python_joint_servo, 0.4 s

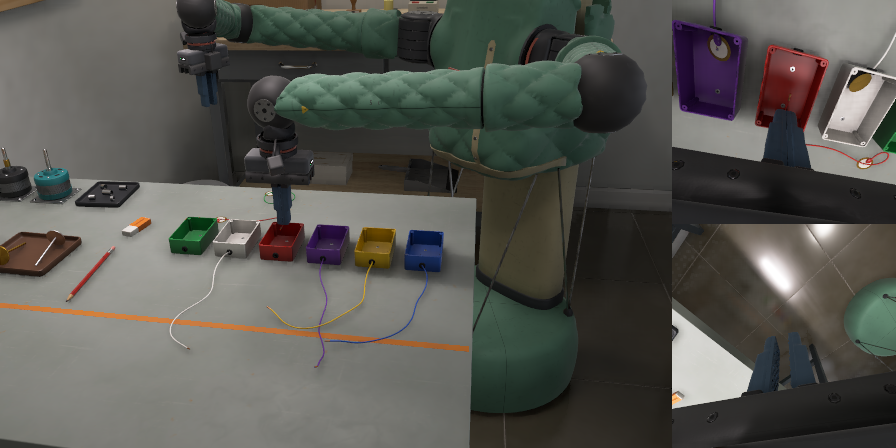R joints 95 59 -78 112 98 -103 134, 703 -314 145, 0 0 -100, -98 -18 0, 12. L joints 103 39 -101 96 100 -85 -83, 821 155 54, 0 0 -100, 65 -76 0, 0. Torso joints 454. Camera 1377 1036 569, -54 -71 -46, -78 62 -4
right.servo_j([1.650, 1.025, -1.362, 1.953, 1.707, -1.800, 2.336])
right.gripper.move(0.012)
left.servo_j([1.804, 0.674, -1.770, 1.683, 1.739, -1.492, -1.452])
left.gripper.move(0.000)
torso.move(0.454)

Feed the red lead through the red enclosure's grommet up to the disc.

right.servo_j([1.651, 1.027, -1.362, 1.955, 1.707, -1.800, 2.336])
left.servo_j([1.765, 0.677, -1.777, 1.646, 1.706, -1.471, -1.488])
